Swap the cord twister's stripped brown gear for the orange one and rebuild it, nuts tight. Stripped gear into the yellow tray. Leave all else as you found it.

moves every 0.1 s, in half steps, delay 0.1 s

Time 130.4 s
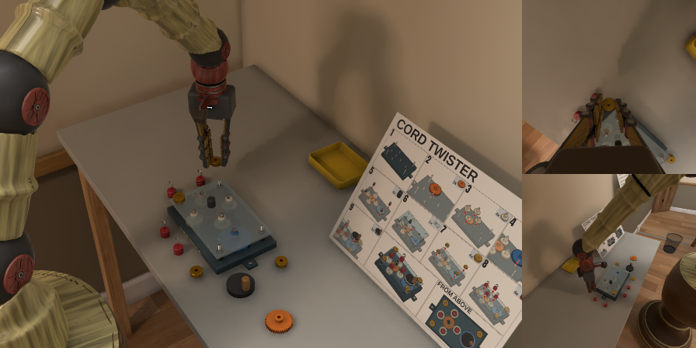C539 R472740548500600500597500477024e438600476

R496500513502536500500
R498498512502536500500
R497500510500536502500
R498500512500536502500
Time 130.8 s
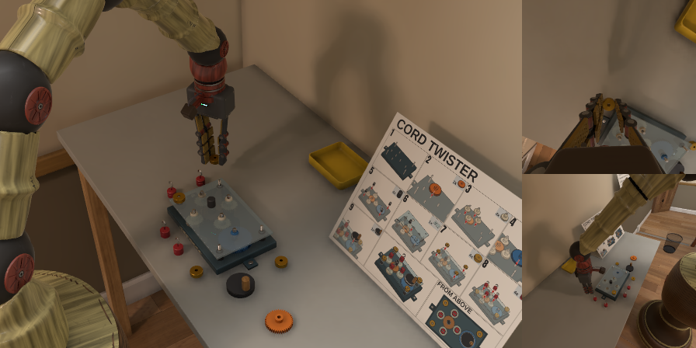C539 R472741551500600500587500451024e438602478

R496500513500538500500
R496500513500538500500
R495502511500536500500
R497512510502532500500
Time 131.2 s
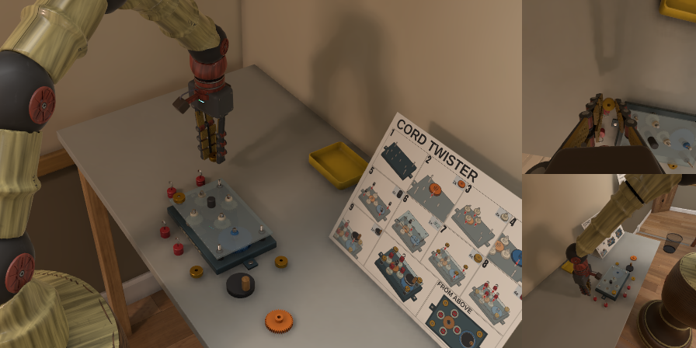C539 R471742555500600500570500429024e438604480

R499520508502528500500
R498534502500518500500
R498542500
R500538498502500500500
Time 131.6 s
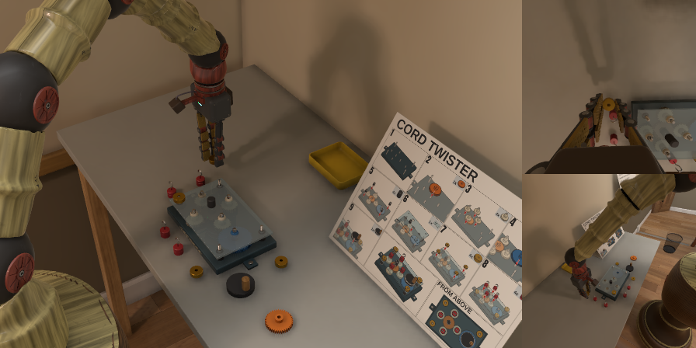C539 R471747557500600500554500416024e439608483

R500524498
R499512496
R499508496
R500504498
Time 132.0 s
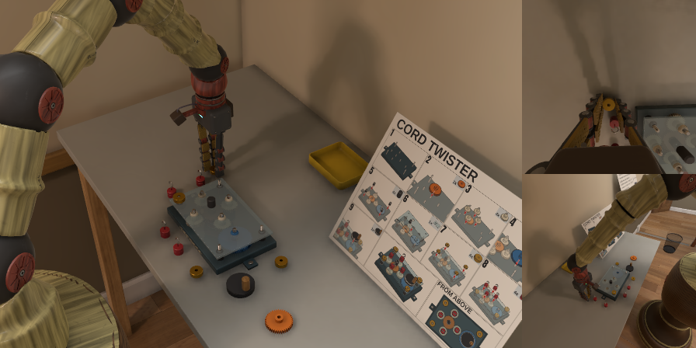C539 R471754557500600500554500416024e440612485

R500500498
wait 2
R499498496500500500512
R499496496
hold
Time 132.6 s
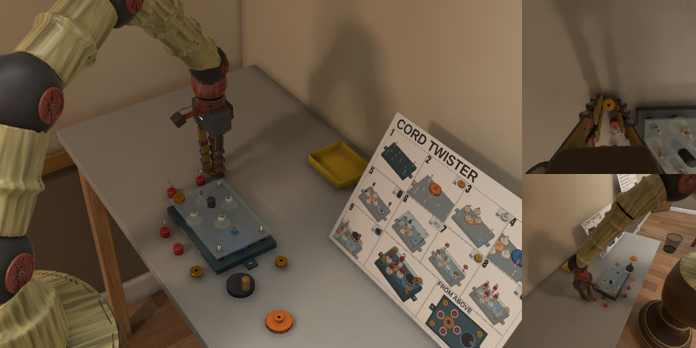C539 R471755557500600501554500416024e440613486

hold
hold
hold
hold
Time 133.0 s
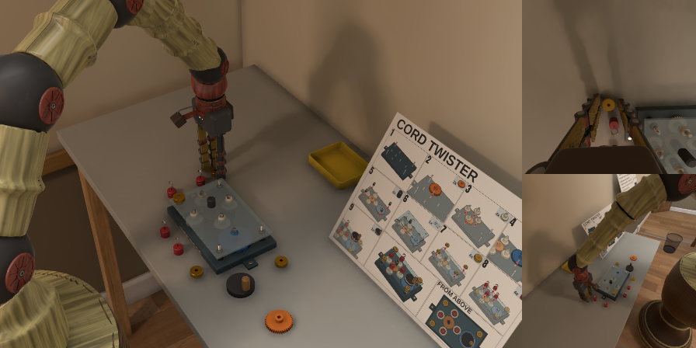C539 R471755557500600500554500416036e440613486

hold
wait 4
R498486498500508500500
R498474498500516500500
R499458496500520500500
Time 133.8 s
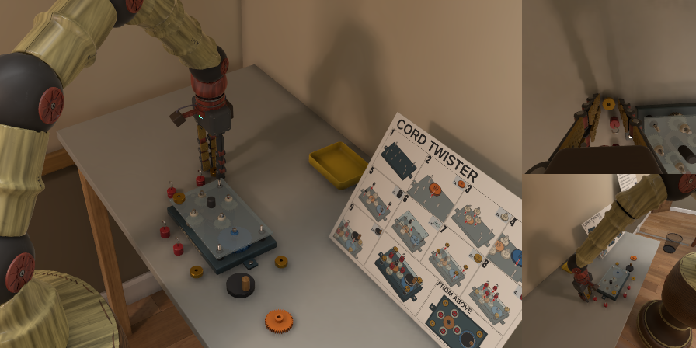C539 R471754557500600500551500414036e440612486

R497446490500522500500
R489446477500524500500
R478454457500524502500
R466466434500524502500
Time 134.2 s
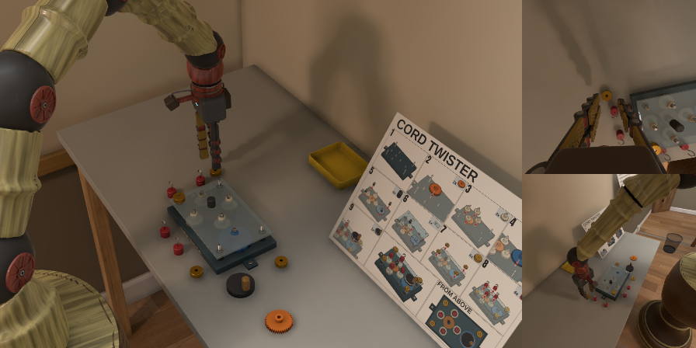C539 R469744554500600500536500407036e438605481

R460472415500524500500
R454476403498524500500
R452476406498524500500
R458482415498524502500
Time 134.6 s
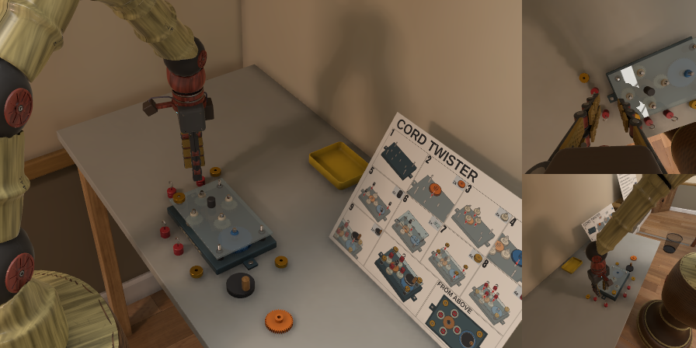C539 R460738536500600501518501402036e432594470

R464490428498524502500
R475500451498524500500
R485512468498524500500
R494520485498524502500
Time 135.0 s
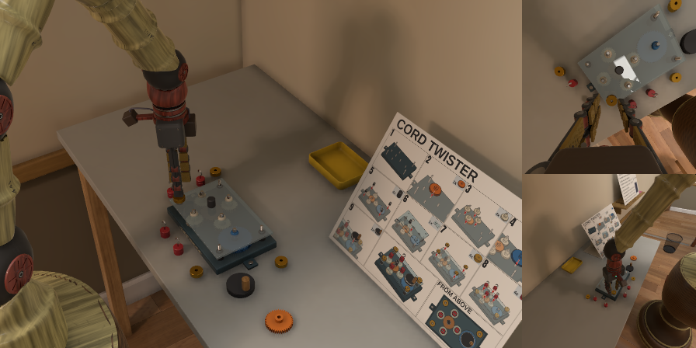C539 R454738523501600501500501400036e428587461

R497524494498524502500
R500522498500520500500
R497518496500516500500
R497508496502510500500
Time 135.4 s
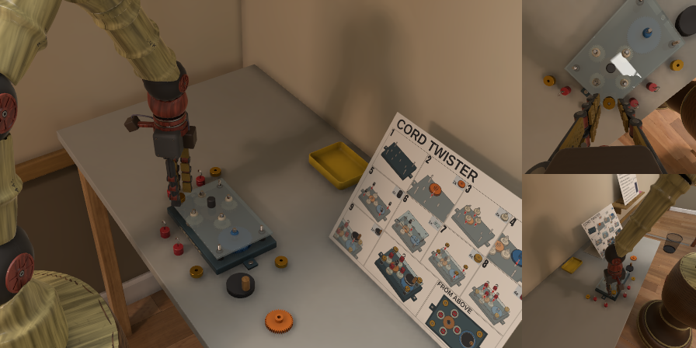C539 R454743522500600500484500401036e429589463

hold
hold
R500496498500500500464
hold
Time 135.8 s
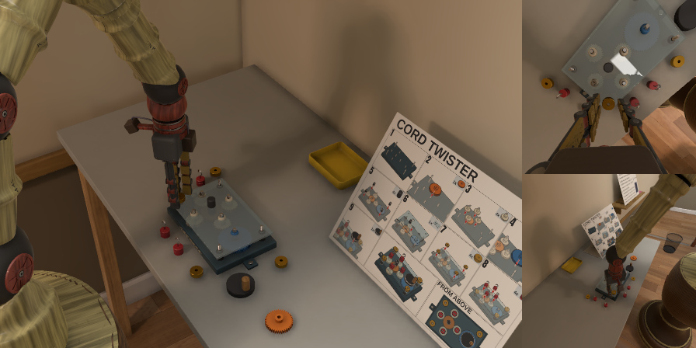C539 R453744522500600500481500402036e429590463

hold
hold
hold
hold
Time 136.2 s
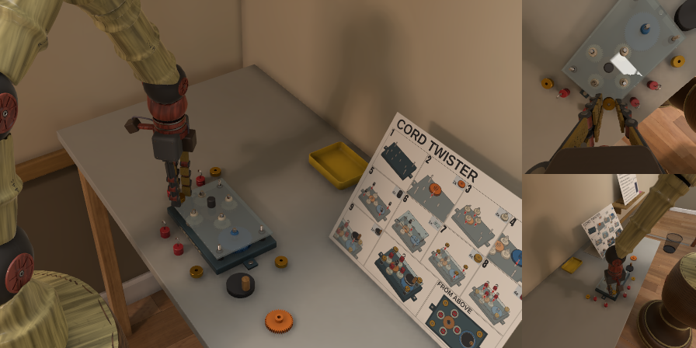C539 R453744522500600500481500402025e429590464

hold
hold
hold
hold
R500496498500470500500
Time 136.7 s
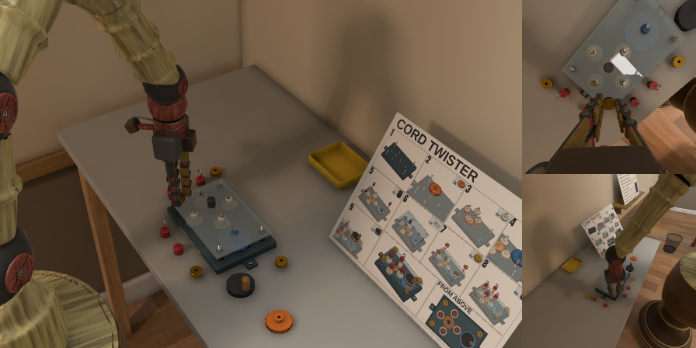C539 R453744522500600500481500402024e429590464

R500496498500438500500
R500496498500412498500
R500496498500396498500
R500496498500390498500
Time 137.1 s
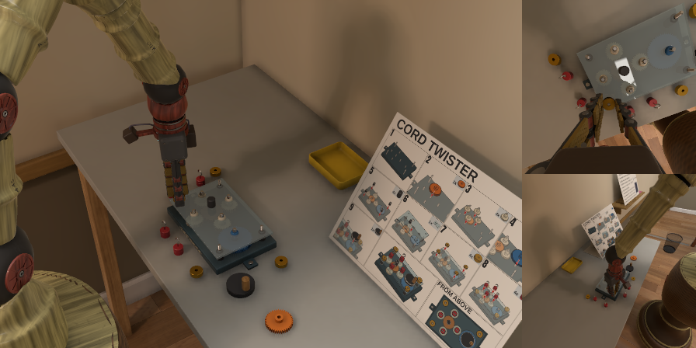C539 R453744522500600500530500405024e429590464

R500496498500390498500
R500496498500388498500
R498496498500388498500
R498496498500388498500
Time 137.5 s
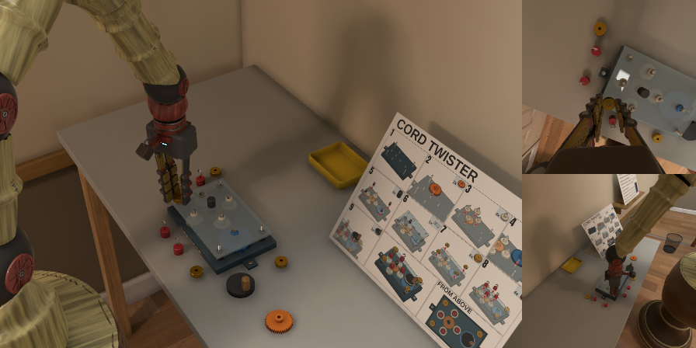C539 R453744522500600500591501458024e429590464

R498496498500388498500
R498496498500388498500
R498496498500388498500
R498496498500388498500
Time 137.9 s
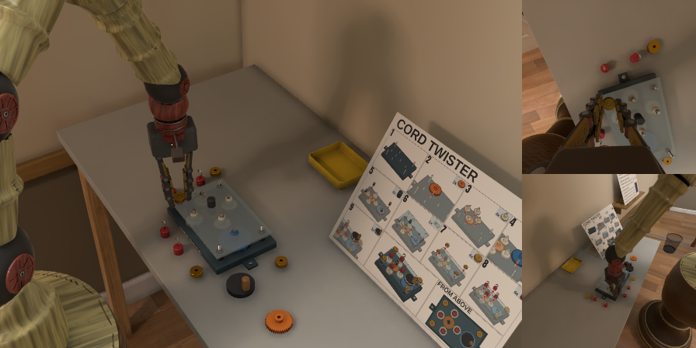C539 R454744522499600500592501538024e429590464

R498496498502388498500
R495496497502388498500
R495496497502388498500
R497496496500388498500
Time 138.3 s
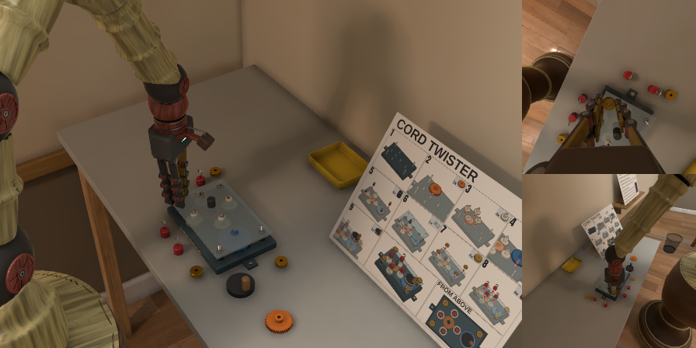C539 R454744522500600500534500594024e429590464

R497496496500390500500
R497496496500390500500
R497496496500390498500
R497496496500404498500
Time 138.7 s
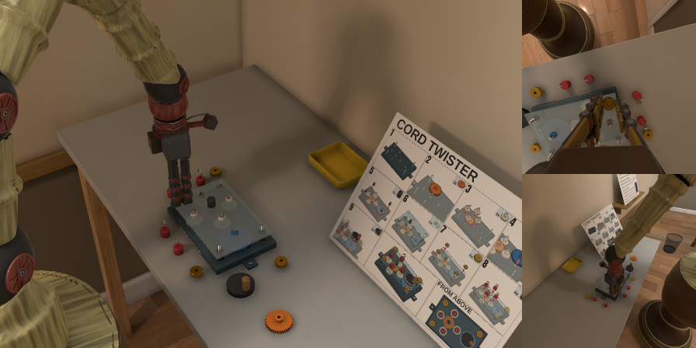C539 R454744522500600500454500589024e429590464

R497496496500424500510
R497496496500460500508
R497496496500496500500
R497496496500532500500
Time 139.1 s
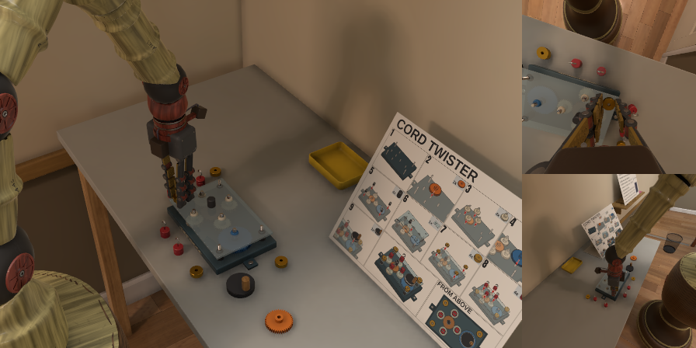C539 R454744522500600500420500561024e429590463

R497496496500560500500
R497496496500584502500
R499496496500600502500
R502496498500608502500
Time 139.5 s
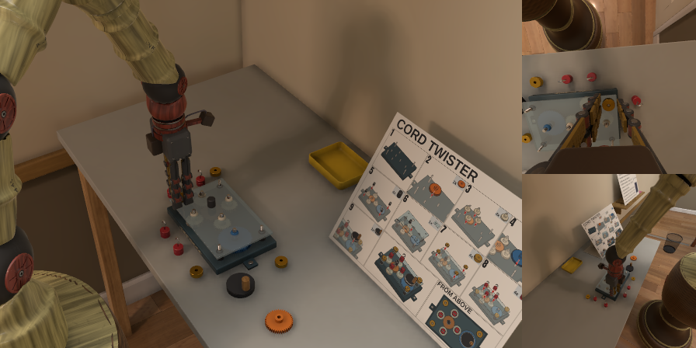C539 R453744522500600500458500591032e429590463

R502496498500610502500
R500496498500608500500
R499498496500608500500
R497498496500608502500
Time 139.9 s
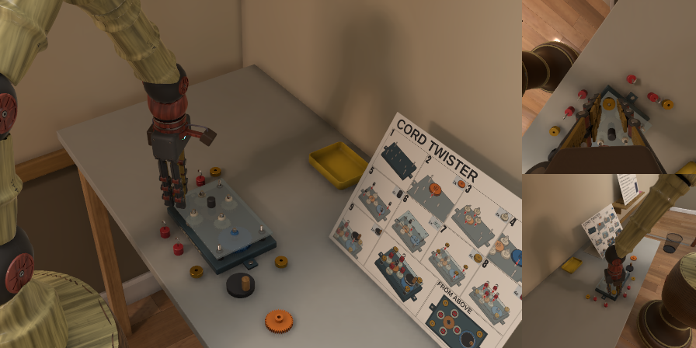C539 R453744522500600500537500593032e429590463

R500496498500608502500
R500496498500608500500
R500496498500608500500
R497496496500608502500
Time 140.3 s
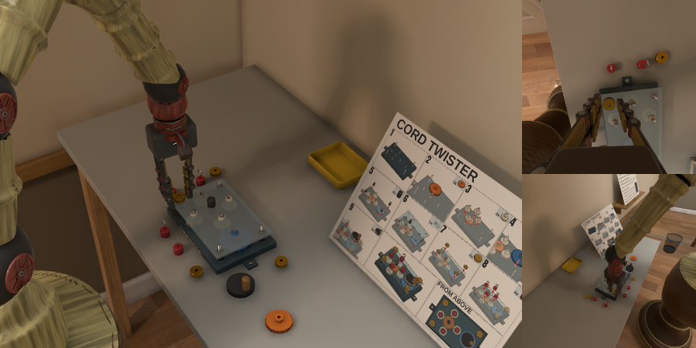C539 R453744522500600500593500538032e429590463

R500496498502608502500
R500496498500608500500
R499496496500608502500
R500498498500610502500
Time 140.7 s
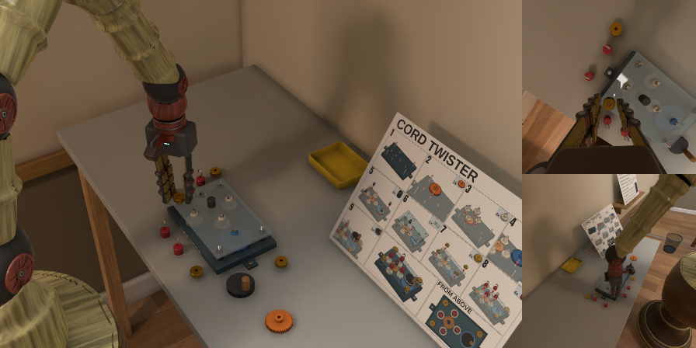C539 R453744522500600500591500459032e429590463

R499498496500610502500
R500496498500608500500
R500496498500608500500
R498496498500608502500
